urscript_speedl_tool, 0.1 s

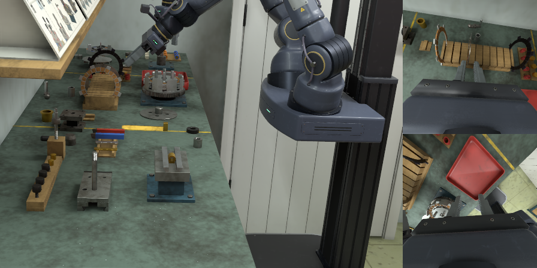R -85 350 1937, 0 100 0, 66 0 75, 40. L -196 378 1729, -71 70 -4, -10 -4 99, 18. Base. Camera 507, 2 33 94, 100 -7 0

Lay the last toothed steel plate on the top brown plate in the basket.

speedl(in_tool([0.000, 0.000, 0.000, 0.00, 0.00, 0.00]), a=5) # right
rq_move(161) # right
speedl(in_tool([0.024, -0.004, 0.110, 0.03, -0.04, 0.08]), a=5) # left
rq_move(213) # left
set_base([0.000, 0.000, 0.00])
